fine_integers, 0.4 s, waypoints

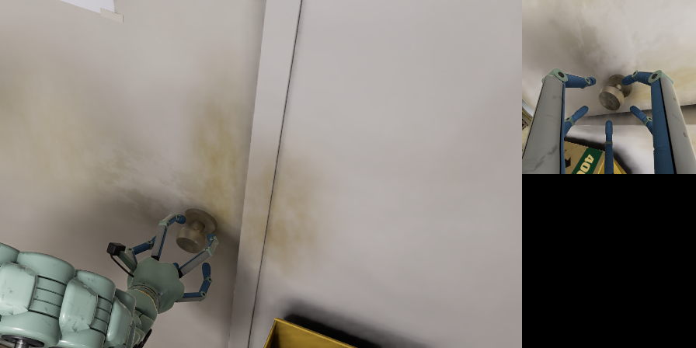R 422 -467 1076, 77 -38 -51, -41 -91 7, 88, tips 0 -50 192, 47 -15 191, 30 41 192, -30 41 192, -47 -15 191. Camera -385 -413 2437, 57 -12 -81, -11 -99 8
42197,-46662,107630,24774,-4779,13844,8799,0,-5012,19154,4710,-1530,19106,2952,4063,19150,-2953,4065,19151,-4712,-1531,19106

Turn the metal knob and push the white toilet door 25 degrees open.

42912,-47118,107168,24658,-5111,13646,8851,0,-5035,19157,4733,-1506,19154,2989,4076,19153,-2989,4077,19154,-4735,-1506,19154
